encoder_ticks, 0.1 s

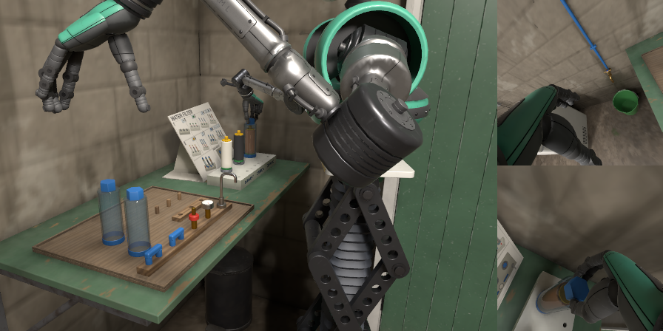R joints 20 51 25 59 -4 -92 72, 298 -780 214, 0 -1 -100, -46 -89 1, 32, tips 12 24 124, 24 70 125, 6 72 125, -9 40 59, -21 40 53. L joints 21 70 16 112 72 -96 15, 418 426 462, 0 0 -100, -100 0 0, 96, tips 15 12 123, 21 -106 124, 4 -106 125, -13 -107 122, -28 -104 102. Torso joints 433. Base. Camera 173 944 542, 7 -95 -30, -100 -8 1
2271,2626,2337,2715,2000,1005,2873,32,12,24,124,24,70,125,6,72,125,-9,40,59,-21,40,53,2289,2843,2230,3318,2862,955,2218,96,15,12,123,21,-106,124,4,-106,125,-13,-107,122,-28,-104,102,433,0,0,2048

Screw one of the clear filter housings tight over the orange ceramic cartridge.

2280,2627,2332,2707,1996,999,2880,33,13,23,124,24,72,125,6,72,125,-9,40,60,-21,40,54,2287,2842,2232,3317,2862,954,2217,96,15,12,123,21,-106,124,4,-106,125,-13,-107,122,-28,-104,102,433,0,0,2048
